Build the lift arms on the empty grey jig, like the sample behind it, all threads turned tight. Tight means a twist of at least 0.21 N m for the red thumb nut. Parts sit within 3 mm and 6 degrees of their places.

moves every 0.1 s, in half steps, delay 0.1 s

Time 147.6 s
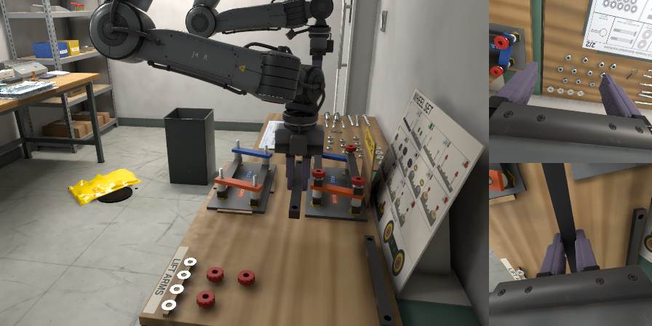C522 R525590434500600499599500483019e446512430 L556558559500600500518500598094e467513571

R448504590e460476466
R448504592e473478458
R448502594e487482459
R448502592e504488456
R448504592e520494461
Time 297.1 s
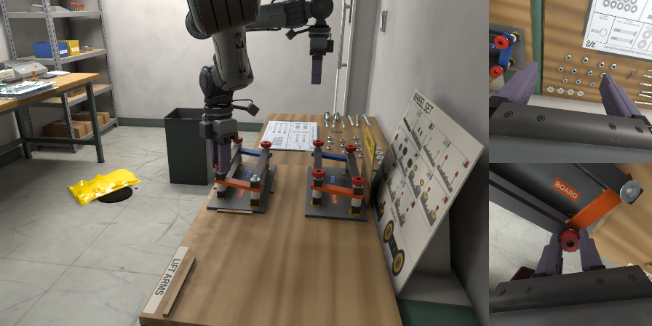C522 R484595470500600500551500414028e490497393 L556558559500600500518500598094e467513571

R500500502500590500500
R500500502500600500500
R500500502500606500500
R500500500502606500500
R500500500500606500500
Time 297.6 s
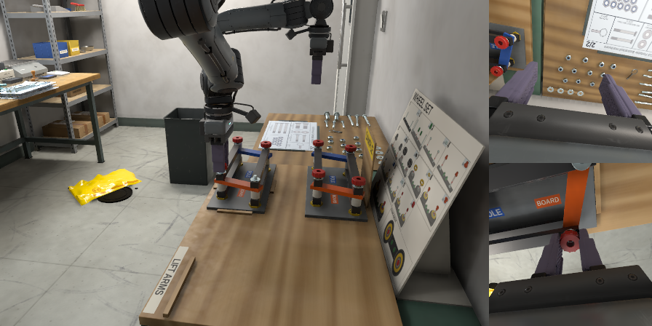C522 R484595470500600499472499404028e475498392 L556558558500600500518500598094e467513571

R500500500500606500500
R500500500500606500500
R500500500500606500500
R500500500500606500500
R500500500500606500500
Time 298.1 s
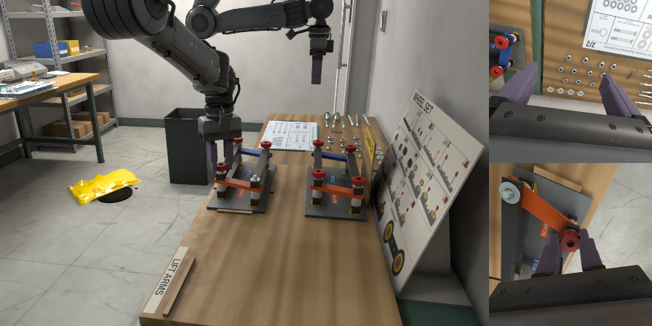C522 R484595470499600500402500483028e453499396 L556558559500600500518500598094e467513571

R500500500498606500500
R500500500498606500500
R500500500500606500500
R500500500500606500500
R500500500498606500500
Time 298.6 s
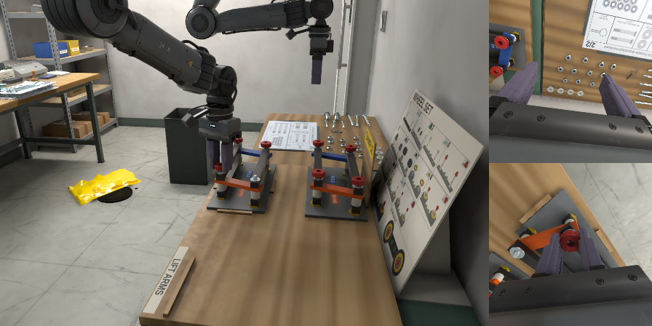C522 R484596470500600500426500567028e440499403 L556558559500600500518500598094e467513571

R500500500498606500500
R500500500500606500500
R500500500500606500500
R500500500500606500500
R500500500500606500500
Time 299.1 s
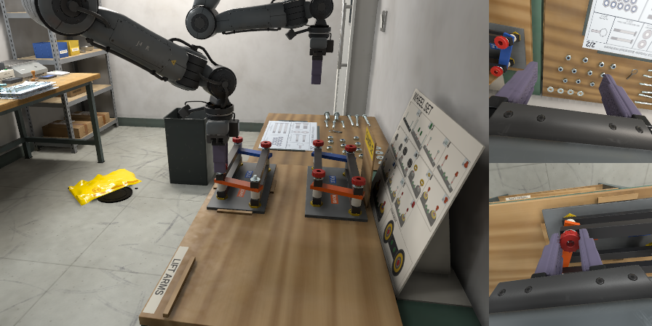C522 R484596470500600500519500598028e424498419 L556558559500600500518500598094e467513571

R500500500500604500500
R500500500500604500500
R500500500500606502500
R500500500500606502500
R500500500500606500500
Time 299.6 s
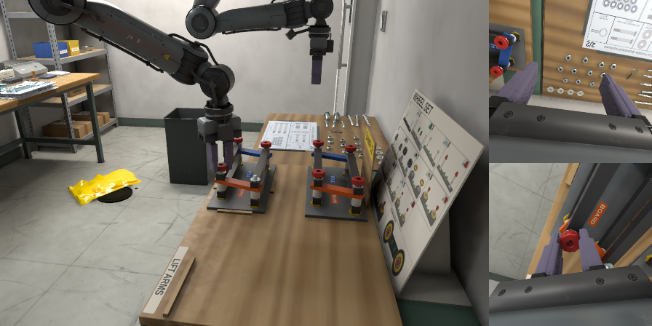C522 R484596470500600500593500536028e413494447 L556558559500600500518500598094e467513571

R500500500500600500511e505478605
R500500500500574502500
R500500500500538502500
R500500500500486500500
R502500500500440500500
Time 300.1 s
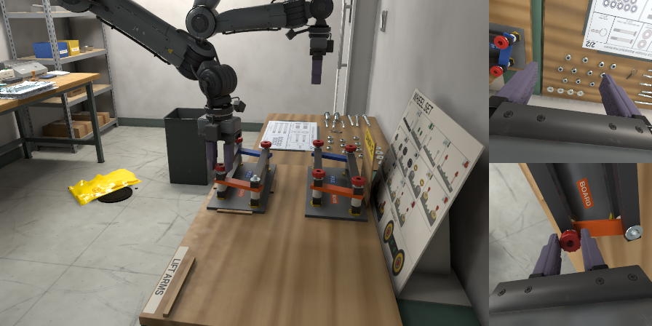C522 R484596470500600500592500462039e413489471 L556558559500600500518500598094e467513571

R502500500500412500500e496522402
R500500500500398500500
R500500500500394500500
R500500500502394500500
R500500500502394502500e530518394
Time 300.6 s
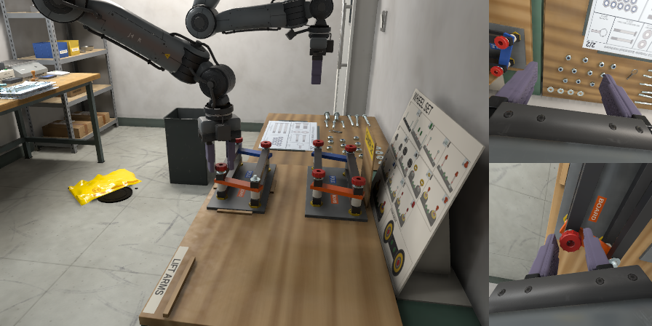C522 R484596470500600499592500539039e413494446 L556558558500600500518500598094e467513571

R500500500500396502500
R502500500500396500500
R500500502502396500500
R500500502502396500500
R502498502502396500500
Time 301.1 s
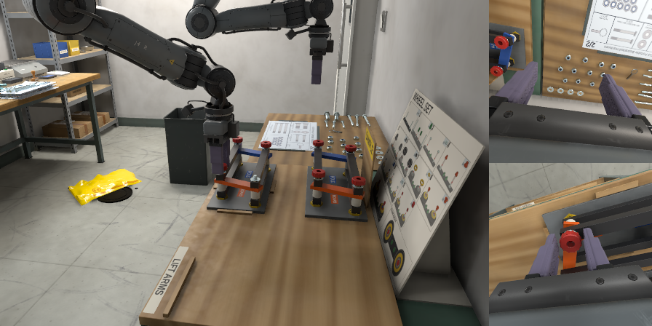C522 R484596470500600500506500600039e427498416 L556558559500600500518500598094e467513571

R500498500500396500500
R500500500500396500500
R500500500500396502500
R500500502502394502500
R500500502502394500500
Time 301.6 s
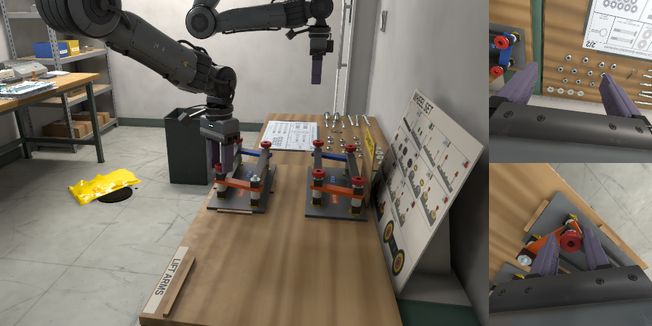C522 R484596470500600499419500558039e443499401 L556558559500600500518500598094e467513571

R500500500500396500500
R500500500500396500500
R500500502500396502500
R500500500500396502500
R500500500502396500500
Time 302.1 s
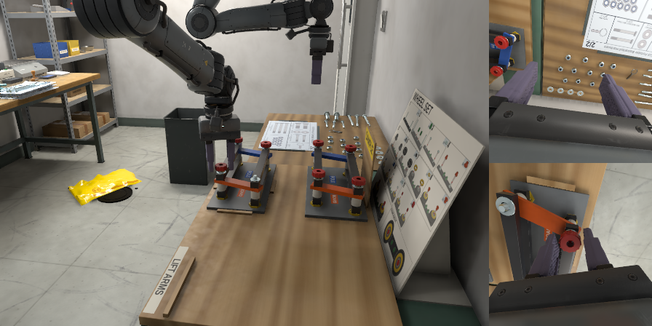C522 R484596470500600499404500472039e457499395 L556558559500600500518500598094e467513571

R500500500502396500500
R500500502500396502500
R500502502500396500500
R500500502500396500500
R500500498500394500500
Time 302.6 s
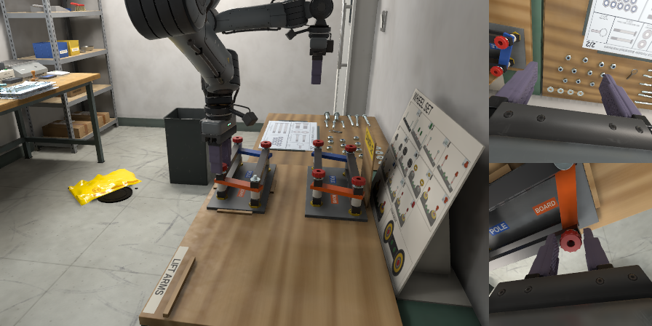C522 R484596470500600500482500402039e479498392 L556558559500600500518500598094e467513571

R500500500500400502482
R500500500500426502500
R498500502500458500500
R498500500500482500500
R500500500
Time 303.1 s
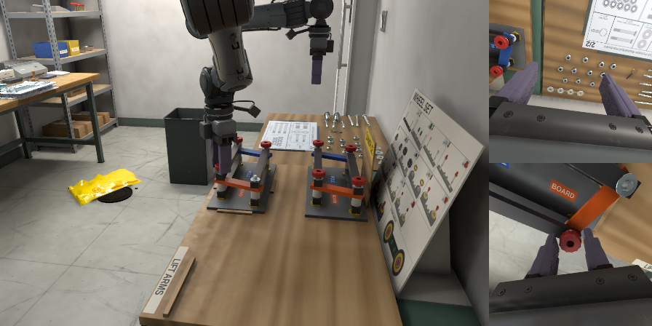C522 R484596470500600500548499412038e491497393 L556558559500600500518500598094e467513571

hold
R500500500500500500500
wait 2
R500500500500534500490
R502500502500568500500
R500500502500590500500
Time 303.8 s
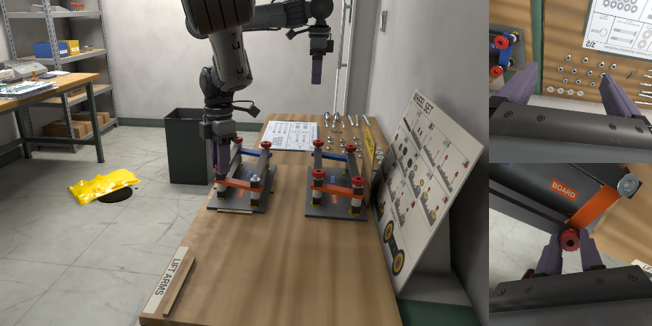C522 R484596470500600500540500408029e489497393 L556558559500600500518500598094e467513571

R502500500500600500500
R500500500500606500500
R500500500500606500500
R500500500500604500500
R500500500500604500500
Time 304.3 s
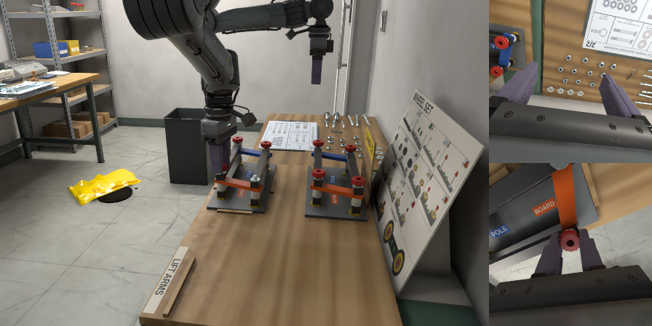C522 R484596470500600500450500414029e471498392 L556558559500600500518500598094e467513571

R500500500500606500500
R500500500500606500500
R500500500500604500500
R500500498500604500500
R500500500500606500500
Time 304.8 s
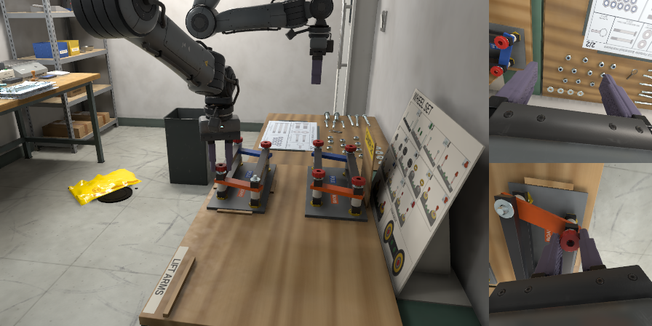C522 R484596470500600500400500496029e453499396 L556558559500600500518500598094e467513571

R500500500498606500500
R500500500500604502500
R498500498500604500500
R498500500500604500500
R498500500500604502500
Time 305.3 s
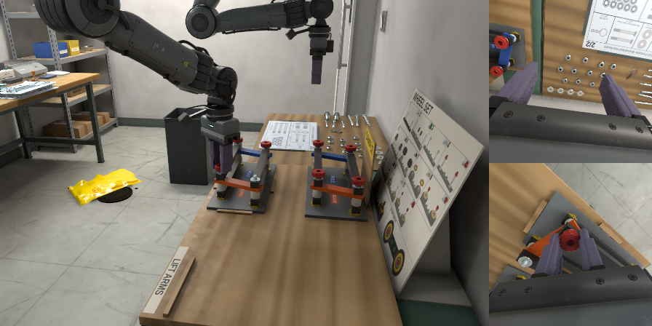C522 R484596470500600500443500583029e436499406 L556558559500600500518500598094e467513571

R498500500500606502500
R498500500500606500500
R498500502500604500500
R500500502500604502500
R500500502500604502500
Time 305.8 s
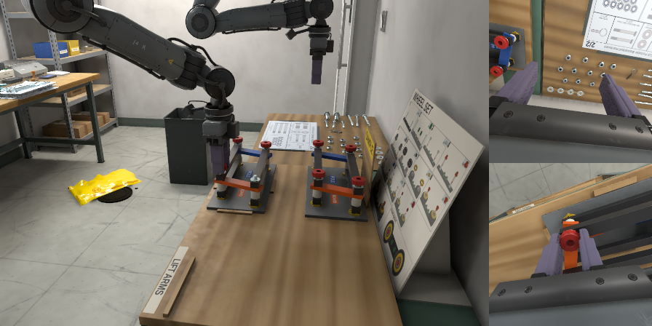C522 R484596470501600500539500592029e421497424 L556558559500600500518500598094e467513571

R500500502500604500500
R500500502500606500500
R500500502500606502500
R500500502500604502500e496480609
R500500502500598500510
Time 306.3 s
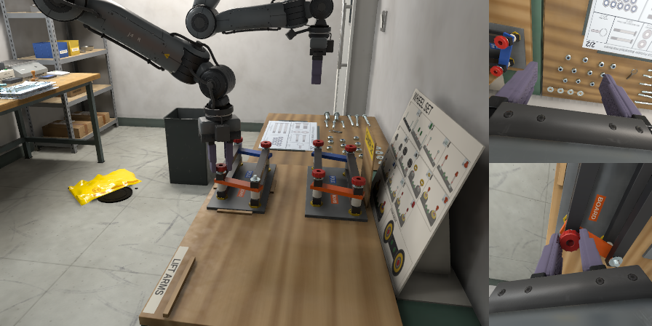C522 R484596470500600500599500516029e412493454 L556558559500600500518500598094e467513571

R500500502500574500500
R502500502500538502500
R502500502500486502500
R502500502500440502500e495522432
R506500501500410500500
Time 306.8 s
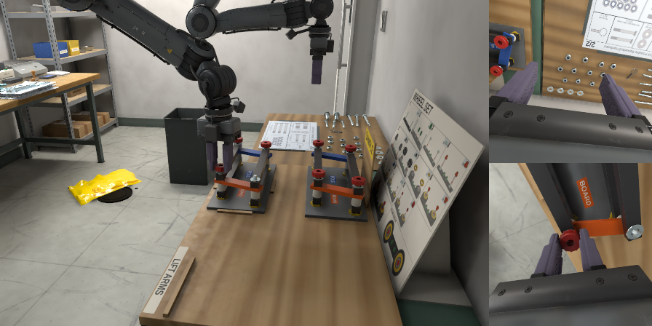C522 R484596470500600500594500467036e413489469 L556557559500600500518500598094e467513571

R506500501502398500500
R504498503502394500500e513524387
R502498502500394500500
R502500500500396500500
R502500502502396500500
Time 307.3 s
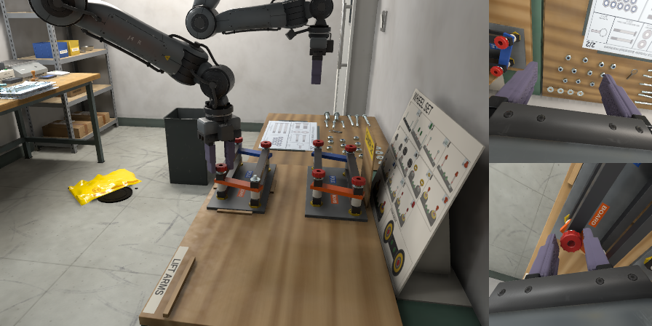C522 R484596470500600499582500557039e415496440 L556558559500600500518500598094e467513571

R502500502502396500500
R500500500502396500500e549508412
R500500500500396500500
R500500500500396500500
R502500502502396502500
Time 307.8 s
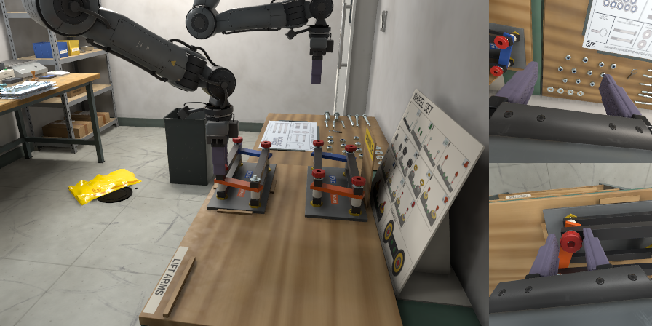C522 R484596470500600499497501600039e428499415 L556558558500600500518500598094e467513571

R500500502502396502500
R500500502500396500500
R500500502500396500500
R502500500502396500500
R500498500502398500500
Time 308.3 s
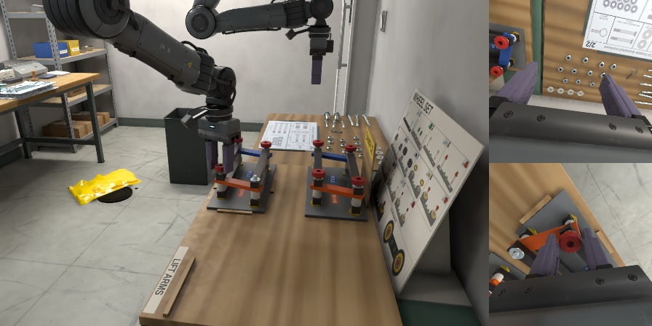C522 R484596470500600499414501551039e444499401 L556558559500600500518500598094e467513571

R498500500500398500500
R500500502500396502500
R502500502500396502500
R500500502500396500500
R500500500500396500500
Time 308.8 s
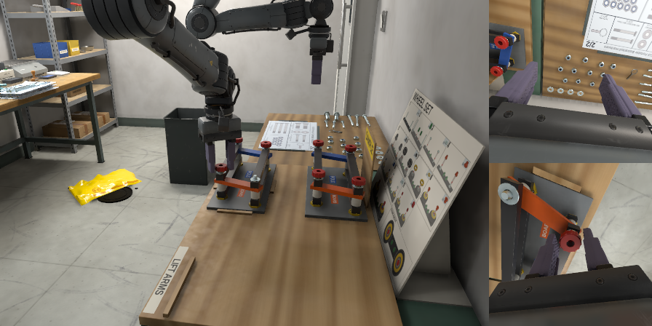C522 R484596470500600500410500455039e461499394 L556558559500600500518500598094e467513571

R500500500500396502500
R500500500502396502500
R500500500502396500500
R500500500500396500500
R500500502500396500500
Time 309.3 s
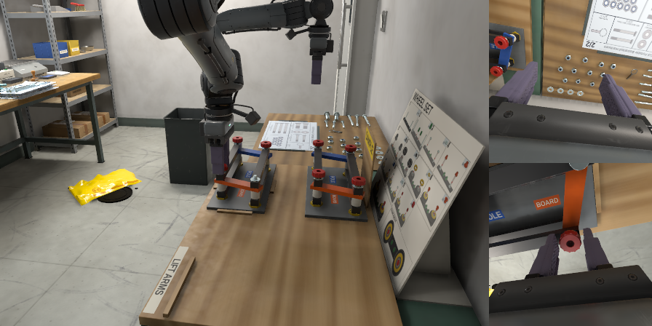C522 R484596470500600500489500401039e479498392 L556558559500600500518500598094e467513571

R500500502500396500500
R500500498500400502482
R500500500500426502500
R500500500500458500500
R496500499500482500500
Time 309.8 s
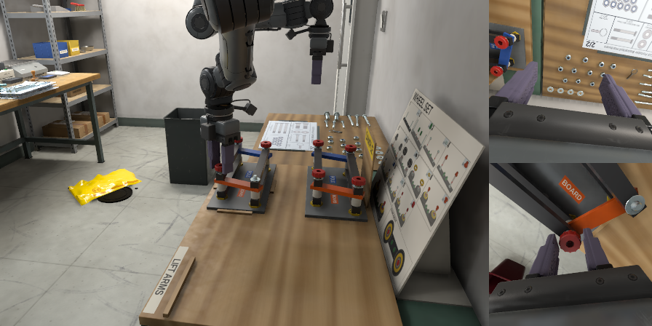C522 R485596470500600500571500430039e498496395 L556558559500600500518500598094e467513571

hold
hold
hold
hold
R500500500500500502490
hold
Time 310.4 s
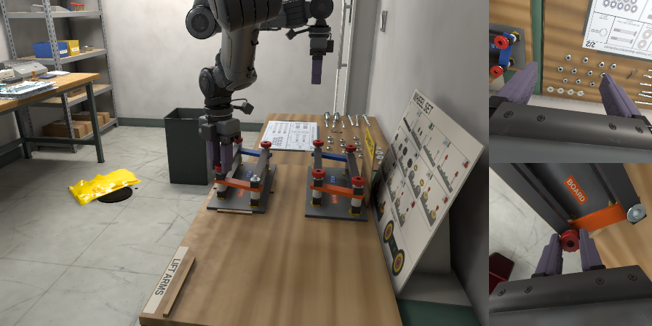C522 R484596470500600500577499436028e500495396 L556558559500600500518500598094e467513571

hold
R498500500500534500500
R498500502500568500500
R498500502502588500500
R500500500502598500500
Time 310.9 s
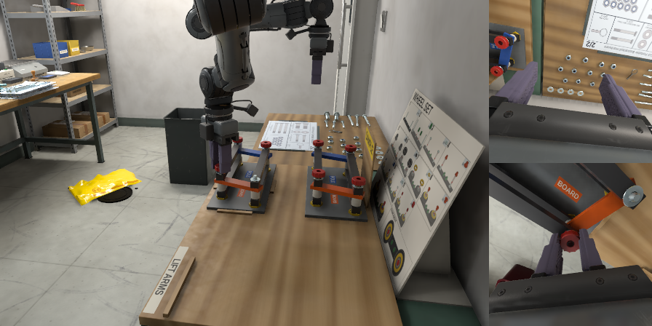C522 R484596470500600500544499410028e491497394 L556558559500600500518500598094e467513571

R500500502502602500500
R500500502500602500500
R500500502500602500500
R500500500500602500500
R500500500502602500500
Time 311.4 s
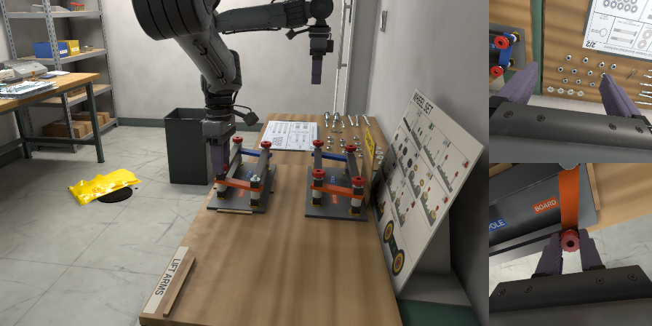C522 R484596470500600499459499409028e475498392 L556558559500600500518500598094e467513571

R500500500500602500500
R500500502500600500500
R500500500500600500500
R500500500500602500500
R500500500500602500500
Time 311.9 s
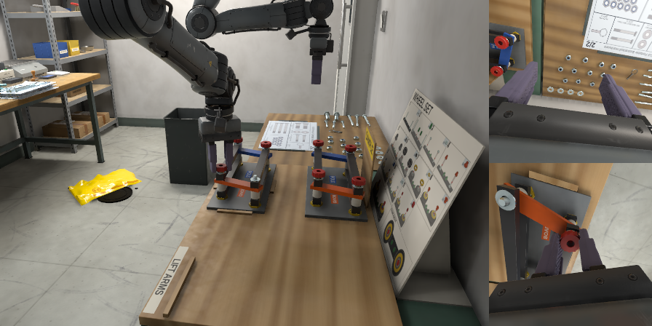C522 R484596470500600500400500492028e454499396 L556558559500600500518500598094e467513571

R500500500500600500500e436500528
R500500500500600500500
R500500500498602500500
R500500500498602500500
R500500500500602500500
